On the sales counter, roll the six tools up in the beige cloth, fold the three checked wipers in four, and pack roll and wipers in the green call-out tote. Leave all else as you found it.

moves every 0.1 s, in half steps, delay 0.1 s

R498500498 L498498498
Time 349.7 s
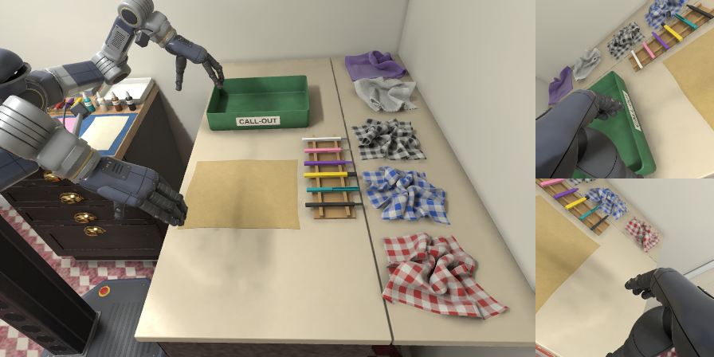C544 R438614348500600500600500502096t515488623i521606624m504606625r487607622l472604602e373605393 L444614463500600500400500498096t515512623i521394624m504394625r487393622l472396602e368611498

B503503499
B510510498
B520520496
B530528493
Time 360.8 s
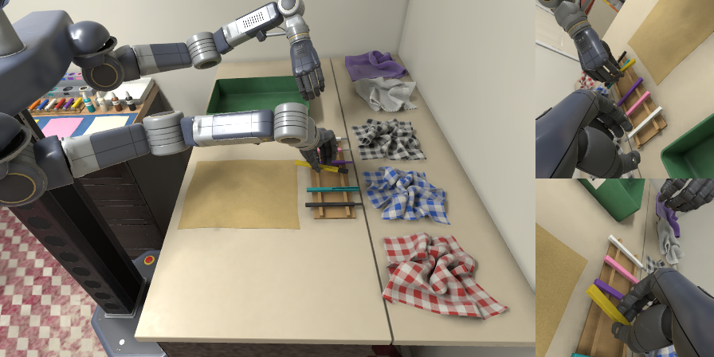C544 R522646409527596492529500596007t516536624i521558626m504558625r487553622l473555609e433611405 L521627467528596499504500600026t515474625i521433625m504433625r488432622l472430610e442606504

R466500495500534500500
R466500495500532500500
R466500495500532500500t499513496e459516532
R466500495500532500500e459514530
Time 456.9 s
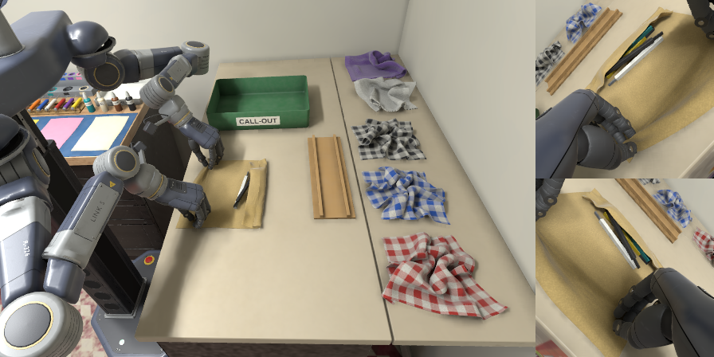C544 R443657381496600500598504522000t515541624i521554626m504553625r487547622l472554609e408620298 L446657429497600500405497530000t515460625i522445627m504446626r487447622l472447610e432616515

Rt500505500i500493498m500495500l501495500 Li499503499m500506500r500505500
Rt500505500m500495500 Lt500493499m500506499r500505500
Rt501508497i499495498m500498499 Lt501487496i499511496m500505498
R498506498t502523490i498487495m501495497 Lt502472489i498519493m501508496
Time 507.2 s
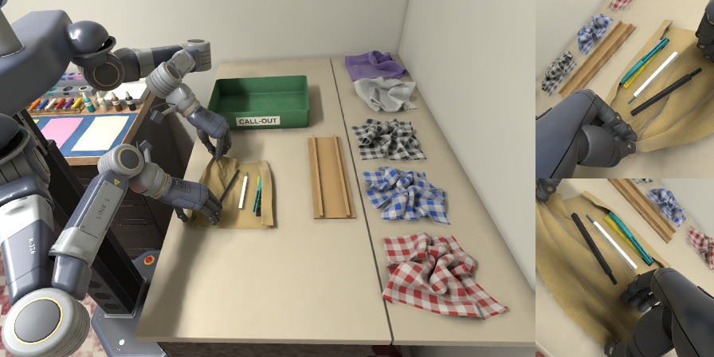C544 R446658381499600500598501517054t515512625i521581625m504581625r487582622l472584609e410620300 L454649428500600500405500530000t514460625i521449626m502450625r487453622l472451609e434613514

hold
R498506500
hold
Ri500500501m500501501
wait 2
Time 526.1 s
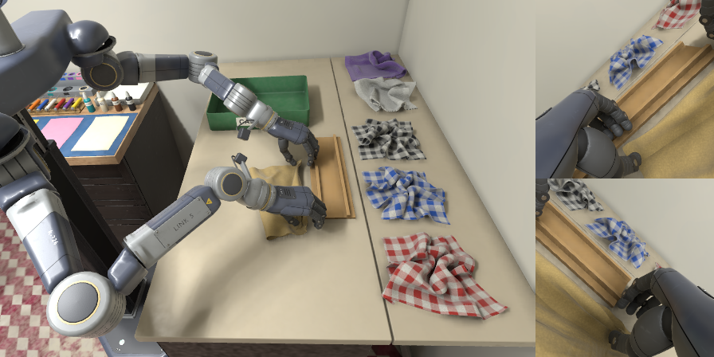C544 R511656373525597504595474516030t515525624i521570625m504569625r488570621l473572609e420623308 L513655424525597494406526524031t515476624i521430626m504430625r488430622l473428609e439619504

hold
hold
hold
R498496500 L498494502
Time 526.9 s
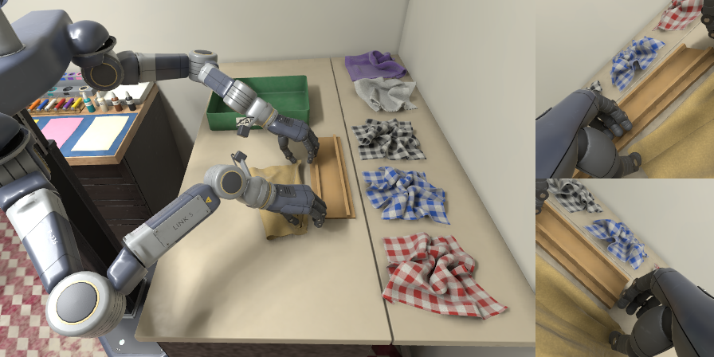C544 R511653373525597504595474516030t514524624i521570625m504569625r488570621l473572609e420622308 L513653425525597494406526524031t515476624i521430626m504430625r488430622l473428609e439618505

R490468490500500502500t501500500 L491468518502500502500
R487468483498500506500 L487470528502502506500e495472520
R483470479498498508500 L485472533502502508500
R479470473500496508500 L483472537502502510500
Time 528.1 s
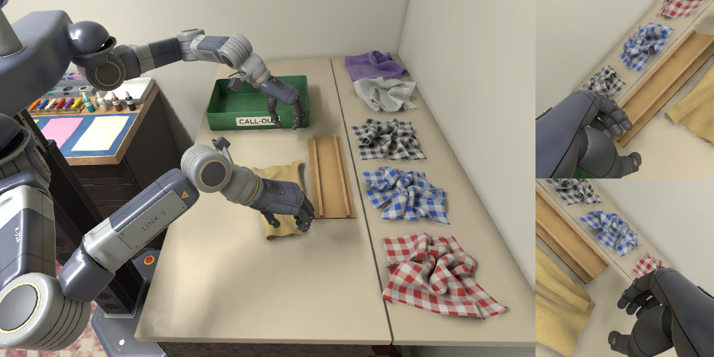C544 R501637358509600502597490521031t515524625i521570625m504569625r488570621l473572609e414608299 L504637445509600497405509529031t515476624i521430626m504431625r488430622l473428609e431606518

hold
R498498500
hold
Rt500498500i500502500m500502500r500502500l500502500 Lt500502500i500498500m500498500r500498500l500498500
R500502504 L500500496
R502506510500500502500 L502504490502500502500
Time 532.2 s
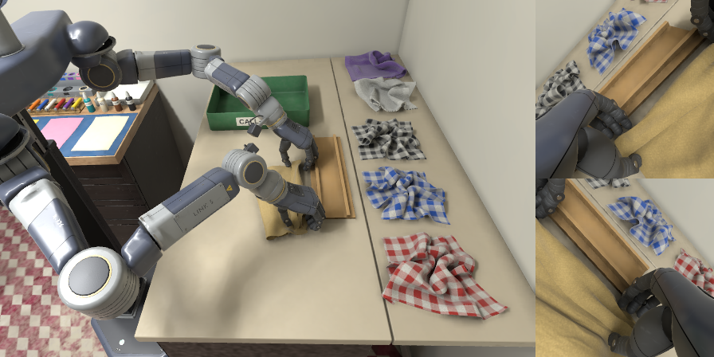C544 R508658374499600499598501522033t515523624i521571625m504571625r488571621l473573609e428613312 L510658424499600500403499525033t515477624i521429626m504429625r488429622l472427609e444612498

R494504500i500496500m500495500l500496500 L494504502i500506500m500505500r500506500
Rt501505500i500496500m500495500r500495500l500495500 L494504502t500495500i500507500m500505500r500506499l500505500
R494506498t501505500i500496500m500495500l500495500 L494504502t500496500i500506500m500505500r500506500l500505500
Rt501505500i500496500m500495500r500495500l500495500 L494504502t500496500i500507500m500505500r500506500
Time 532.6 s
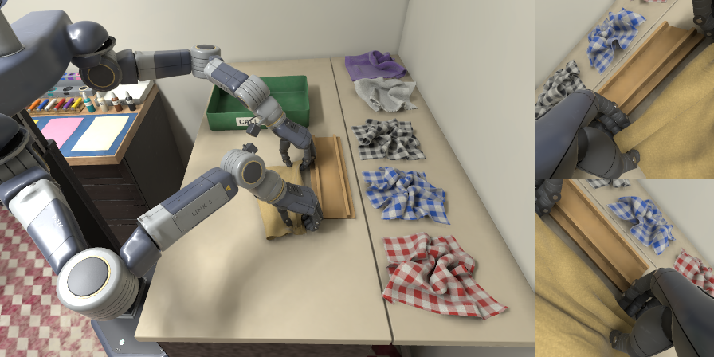C544 R507658374499600499598501522024t515526625i521566625m504565625r488565621l473568610e428613312 L510658424499600500403499525021t515471624i521435626m504435625r488436622l472434609e444612498

R494506500t500505500i500496500m500495500r500495500l500494500 L494506502t500496500i500507499m500505500r500505500l500505500
R494506500t500505500i500496500m500495500r500495500l500494500 L494506504t500495500i500507499m500505500r500506500l500504500
R494506498t500505500i500495500m500495500r500495500l500494500 L494506504t500495500i500507500m500505500r500506500l500504500
R494506498t501506500i500495500m500495500r500495500l500494500 L496506504t500495500i500505500m500506500r500505500l500505500
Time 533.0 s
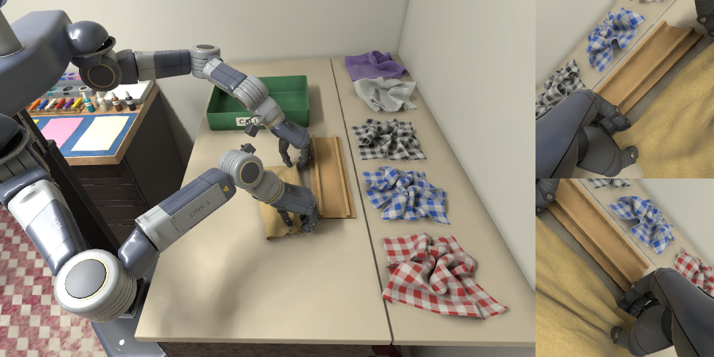C544 R506657374499600499598501522013t515532625i521561625m504558625r488559622l472560610e427614311 L508658424499600500403499525008t515466625i521444626m504442626r488444622l472440609e444612499

R494506498t500506500i500495500m500495500r500495500l500494500 L496506504t500495500i500506500m500506500r500506500
Rt500506500i500495500m500495500r500495500l500494500 L494506504t500495500i500507499m500506500r500506500l500505500
R496506500t500507500i500494500m500494500r500495500l500494500 Lt500494500i500507499m500506500r500506500l500505500
Rt500503499i500494500m500493499r500495500l500494500 Lt500494499m501506499l500505500
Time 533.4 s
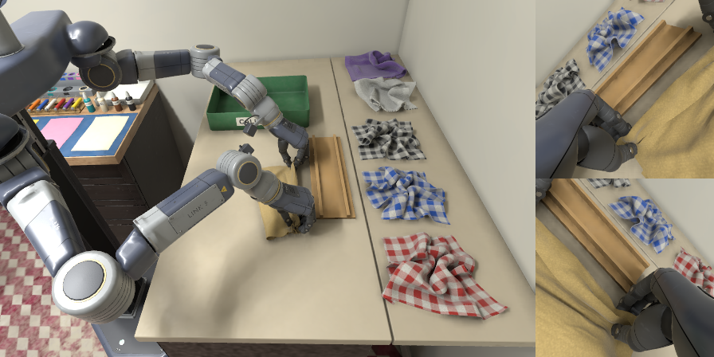C544 R506657374500600499598501522006t515534625i521556626m504555626r488553622l472554610e427614311 L508657424499600500403499525000t515462625i522448626m503448626r488450622l472445609e443613500

Ri500493500m500493499r500495500 L498508502t500494498i499506498m501503499l501506500
Ri500493499r500496500 Lt502478491i498514494m501507496
Rt500510497i499495498m500498498 L496506502t504464483i497521490m501511494
Rt502526491i498489495m501495496 Lt505459478i496524488m501513493
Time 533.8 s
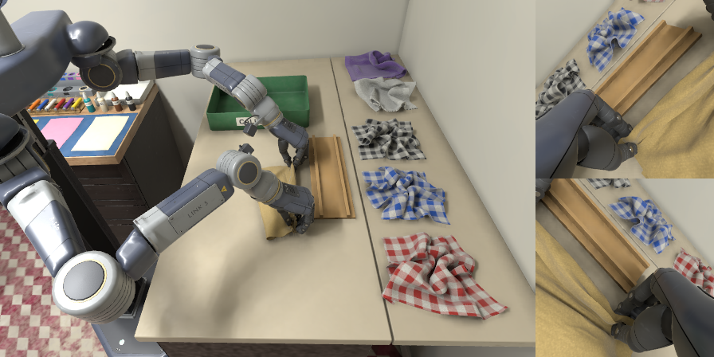C544 R506657374500600499598500522002t515534625i522551626m504549626r487548622l472549610e427614311 L508658424499600500403499525000t515461625i523449626m504450626r488453622l473451609e443613500

Rt504539482i498483491m501491494 Lt505460478
R496506498t506543478i498478489m501488494
Rm501487493
Li496526487
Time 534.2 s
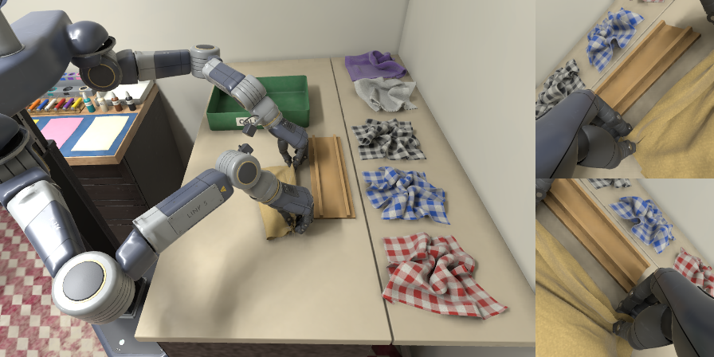C544 R505657374500600499598500522000t515538625i521553626m502551626r487547622l472549610e427614311 L507657424500600500403499525000t514459624i522448626m504450626r488453622l473452609e443613500

hold
Rt505541477i497476488m503486493
hold
R498504498 L498502504
R498500498 L498498504
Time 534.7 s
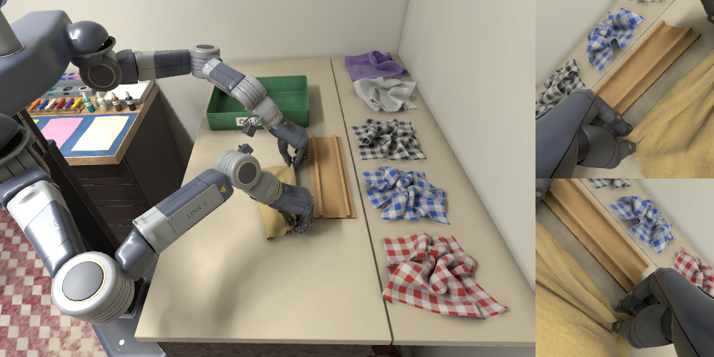C544 R505657374500600499598500522000t515539625i522553626m502551626r488547622l472549610e427614310 L507657424500600500403499525000t515459625i522448626m504450626r488453622l473452609e443613500

R496494498 L498494504
R496488498 L496488502
R494482498 L492480502
R492478500 L490478502
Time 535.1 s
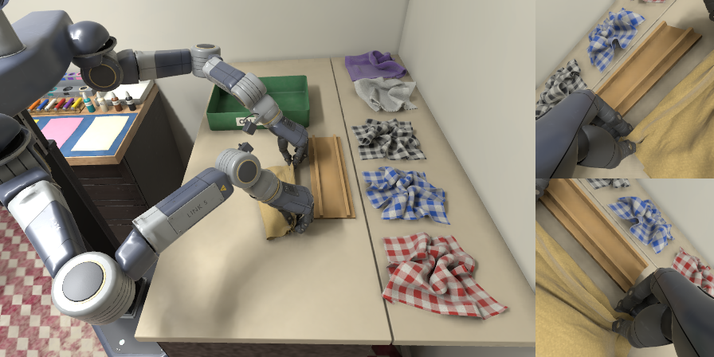C544 R505656374499600499598501522000t516539625i522554626m502551626r488547622l472549610e426613310 L507656424499600500403499525000t515459625i522448626m504450626r488453622l473452609e443612500

R492478500 L490478502
R494480500 L490480502
R494482500 L490480502
R494482500 L490482502
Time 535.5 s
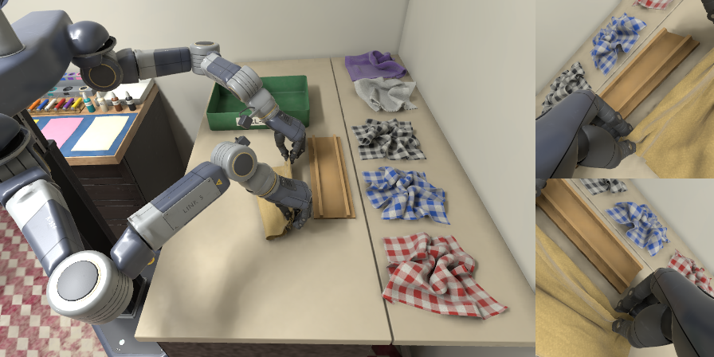C544 R504651373499600499598501522000t516539625i522554626m502551626r488547622l472549610e426611309 L505651424499600500403499525000t515459625i522448626m504450626r488453622l473452609e443610501

R494482500 L490484502
R494486500 L492488502
R494492500 L494492502
R496496500 L496494502
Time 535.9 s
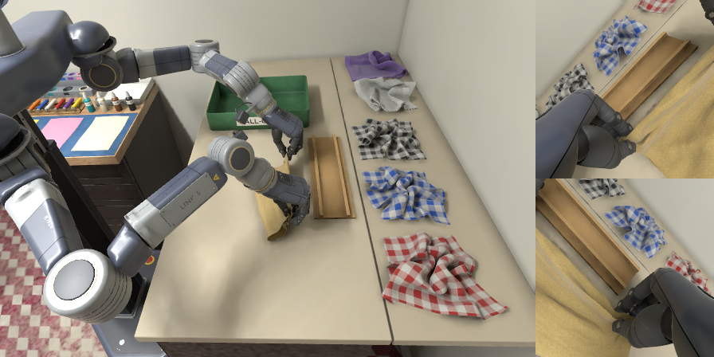C544 R503648373499600499598501522000t516539625i522554626m502551626r488547622l472549610e426610309 L504648424499600500403499525000t515459625i522448626m504450626r488453622l473452609e443609501

hold
R498498500
hold
hold
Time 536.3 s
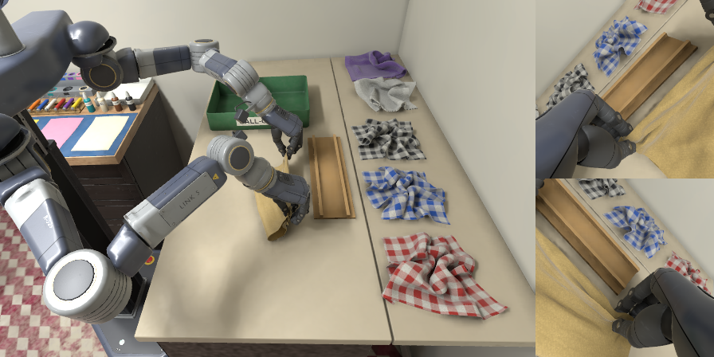C544 R503648373499600499598501522000t516539625i522554626m502551626r488547622l472549610e426610309 L504648424499600500403499525000t515459625i522448626m504450626r488453622l473452609e443609501

hold
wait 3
R496498500 L494496502
R494496500 L490494502
R490496500 L486490499e500488504
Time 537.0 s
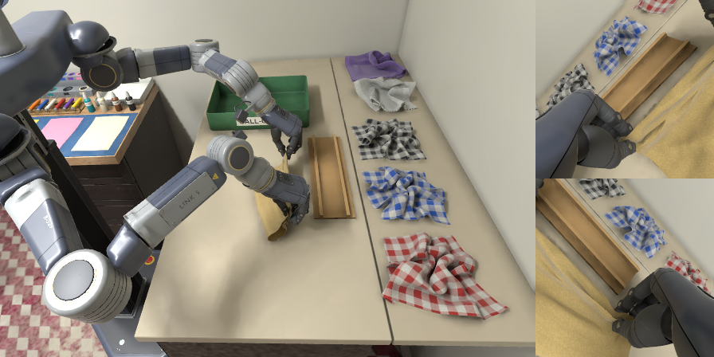C544 R503648373499600499598501522000t516539625i522554626m502551626r488547622l472549610e426610309 L503648425499600500403499525000t515459625i522448626m504450626r488453622l473452609e443609501

R488494500 L482488499
R484494499e496490494 L476484499
R482492499e496494496 L472482499
R480490501e494496494 L472480499
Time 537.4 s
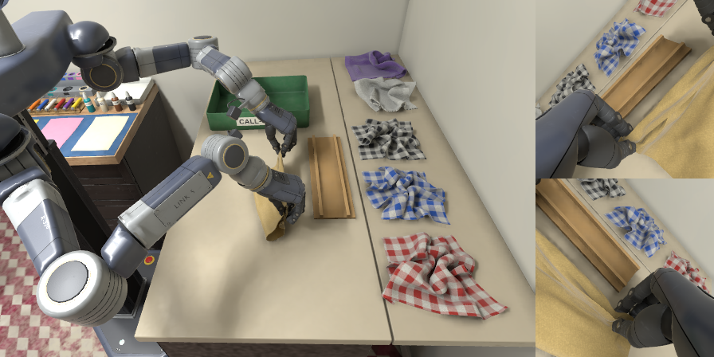C544 R500647373499600499598501522000t516539625i522554626m502551626r488547622l472549610e425609307 L498644424499600500403499525000t515459625i522448626m504450626r488453622l473452609e443606503

R478490501 L474482499
R478492499 L472482501
R478492501 L472482499
R478492501 L472484499
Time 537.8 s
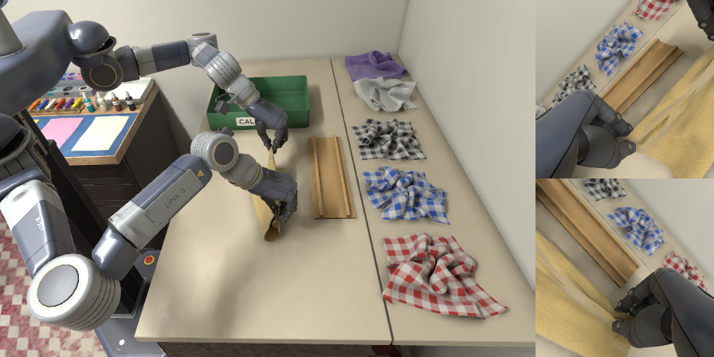C544 R495645373499600499598501522000t516539625i522554626m502551626r488547622l472549610e423608306 L492640424499600500403499525000t515459625i522448626m504450626r488453622l473452609e442604504

R478494499500498500500 L470486499
R476496499 L468490499
R476498501500498500500 L468492499500498500500
R476498501500496500500i496475488 L468496499
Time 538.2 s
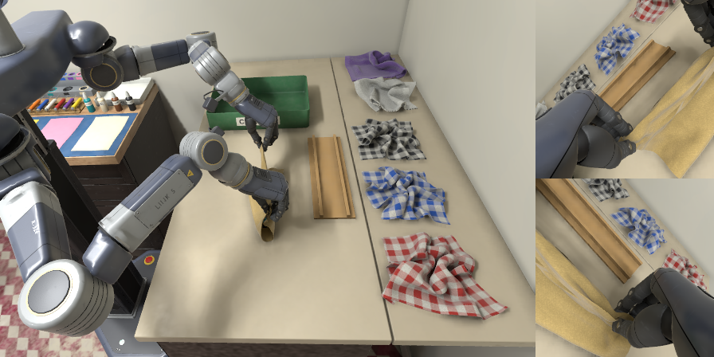C544 R491644373500600499597500523000t516539625i522554626m502551626r488547622l472549610e421609304 L486638423499600500403499524000t515459625i522448626m504450626r488453622l473452609e442604505

R478500499500496500500 L468498499
R478500501502496500500 L468498499500498500500e500494500
R476500501500496500500 L468496499e500492500
R476500499500496500500 L466498499e500496500
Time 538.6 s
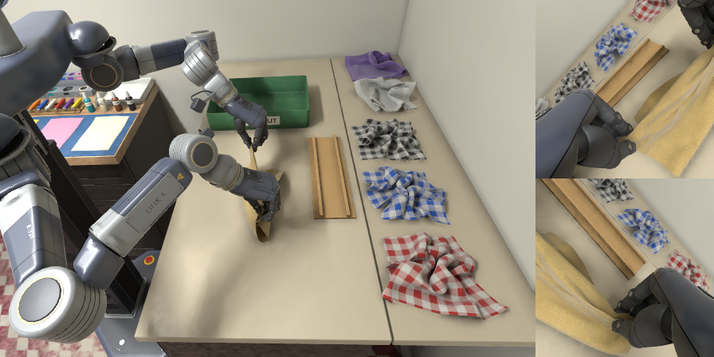C544 R486644373500600500597500526000t516539625i522553626m502551626r488547622l472549610e418610302 L479638423500600500403500523000t515459625i522448626m504450626r488453622l473452609e442603505

R476502501500496500500i496475488e488500492 L466498497
R478500501500496500500 L466498499500498500500
R480498501500496500500 L468498499
R482502499 L470500499
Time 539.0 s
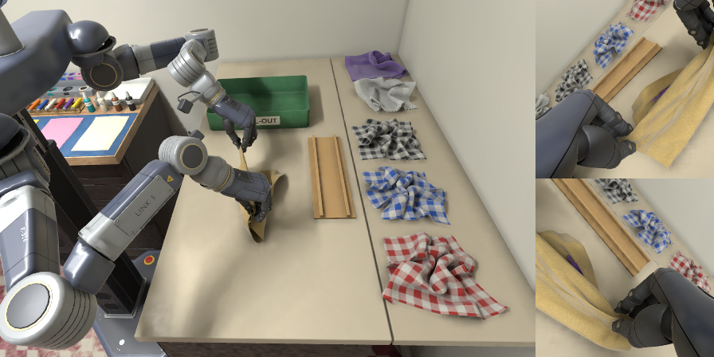C544 R482645373500600500596500528000t516539625i522553627m502550626r488547622l472549610e416610300 L473638422500600500403500522000t514459625i522448626m504450626r488453622l473452609e442602506

R486500499500498500500 L476498499
R490500500 L482498497
R494500502 L488498500500498500500
R496500502 L492498502
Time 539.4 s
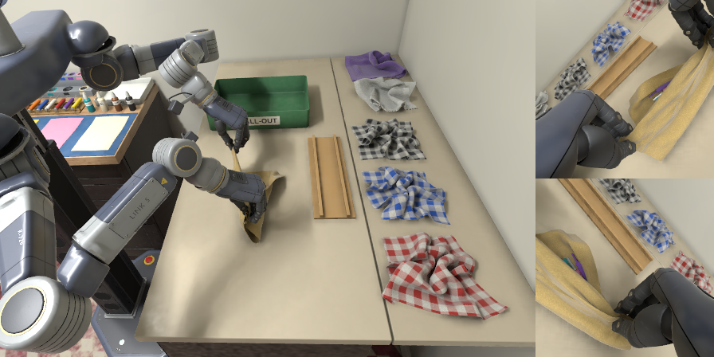C544 R479645373500600500595500530000t516539625i522553627m502550626r488547622l472549610e414610299 L469638422500600500402500522000t515459625i522448626m504450626r488453622l473452609e442603505

hold
R498498500 L498500500
hold
hold
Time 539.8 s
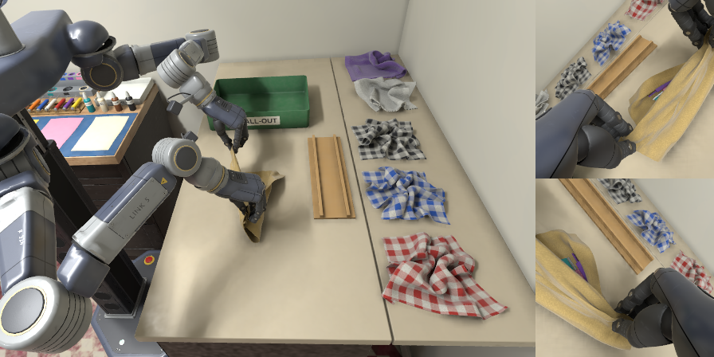C544 R479645373500600500595500530000t516539625i522553627m502550626r488547622l472549610e414611299 L468638422500600500402500521000t514459625i522448626m504450626r488453622l473452609e442603505

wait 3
Rt504536481i497478490m503489494r500502500l500502500
Rt501518492i498491496m502498497r500508500l499507500
Rt499498499i499505499m501509500r500513500l499513500
Rt499492500i500511500m501512500r500510500l500513500
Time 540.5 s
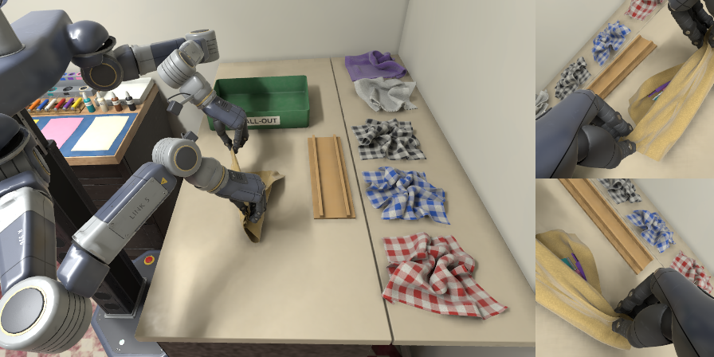C544 R479645373500600500595500530000t516539625i522554627m503551626r488549622l472551610e414610299 L468638422500600500402500521000t514459625i522448626m504450626r488453622l473452609e442603505

Rt499490500i500511499m501511499r500509500
Ri500506499m501506499l501505500
Rt500497500i500500499m500501499
Rm500499500
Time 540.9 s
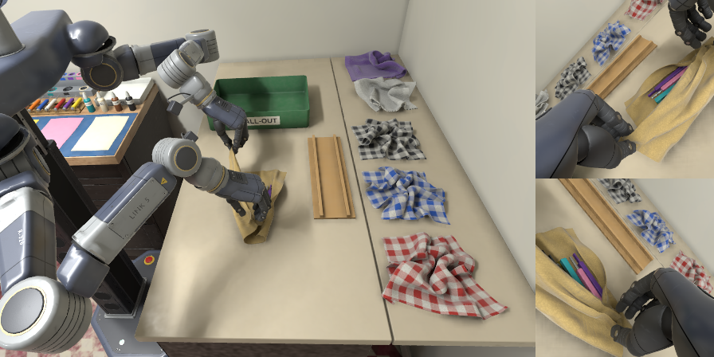C544 R479645373500600500595500530018t515531624i521565626m504563625r487562622l472563610e414610299 L468638422500600500402500521000t514459625i522448626m504450626r488453622l473452609e442603505

R496500502t500501500
hold
R494500500
R494502500
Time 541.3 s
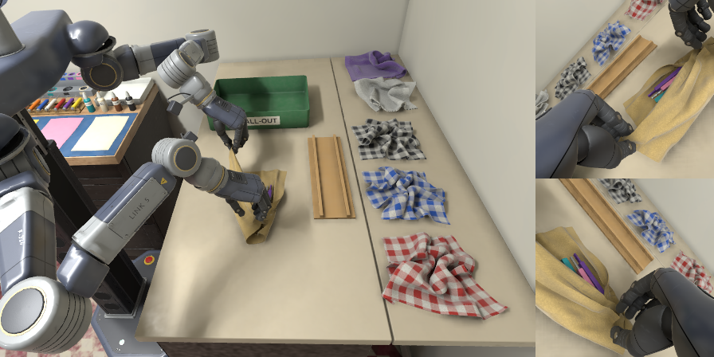C544 R479645373500600500595500530017t515531624i521563625m504562625r487563622l472565610e414611299 L468638422500600500402500521000t514459625i522448626m504450626r488453622l473452609e442603505

R494502500
R492502502 L494500502
R490502502 L492502502
R486504499 L488504500498502500500
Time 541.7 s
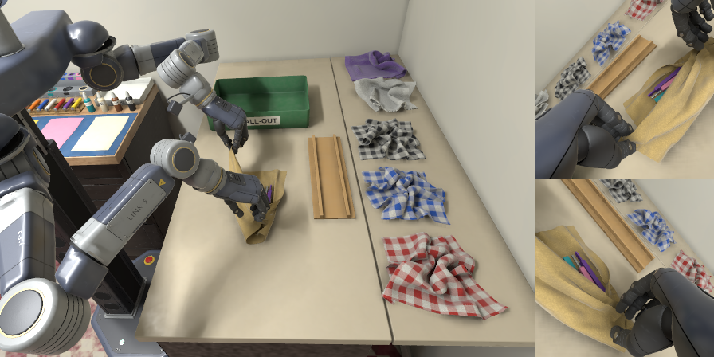C544 R478646373500600500595500530017t515531624i521563625m504562625r487563622l472565610e413611299 L468638422500600500402500521000t514459625i522448626m504450626r488453622l473452609e442603505

R482504499500502500500 L484508499
R480504499500504500500 L482510501500502500500
R480506501500504500500 L480510501
R480508501500504500500 L480510501500502500500
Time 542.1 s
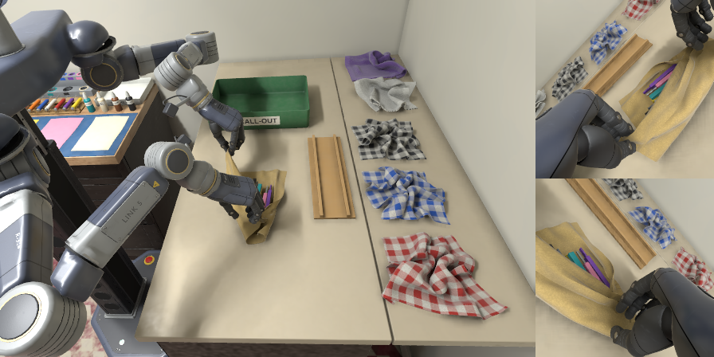C544 R475647373500600500596500528017t515531624i521563625m504562625r487563622l472565610e411612298 L465639422500600500403500523000t515459625i522448626m504450626r488453622l473452609e442604505

R478506499e490500494 L480510499
R478506499500502500500e490498494 L480510499500502500500
R478506499500504500500 L480510499
R478506499 L480510501500502500500
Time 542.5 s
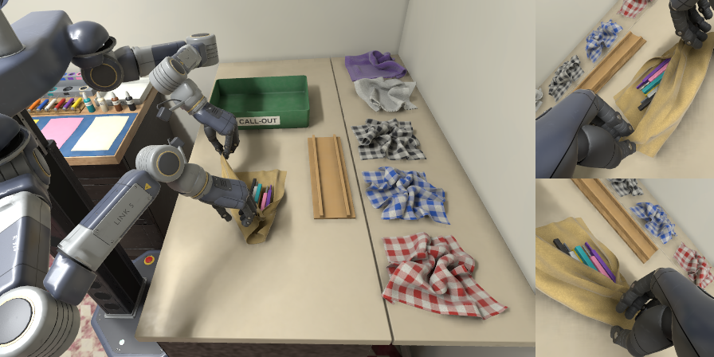C544 R470649373500600500597500526017t515531624i521563625m504562625r487563622l472565610e408613297 L461642421500600500403500524000t515459625i522448626m504450626r488453622l473452609e441606505

R478506499500502500500 L480512501e498502504
R478506501 L482512501500502500500e498500504
R478506501500502500500 L482512501
R478506501 L480512501500502500500
